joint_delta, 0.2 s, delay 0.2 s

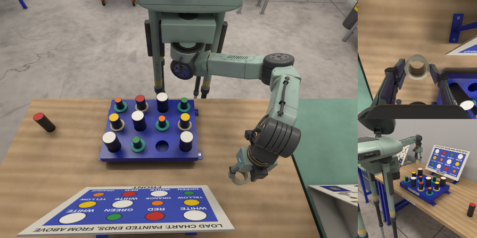R joints -68 107 74 93 -107 -104 -30, 707 161 166, 1 1 -100, 0 -100 -1, 57. Torso joints 618. Base. Camera 890 -62 770, -54 4 -84, 2 100 3

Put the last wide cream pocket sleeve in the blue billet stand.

R523531458600430505357491
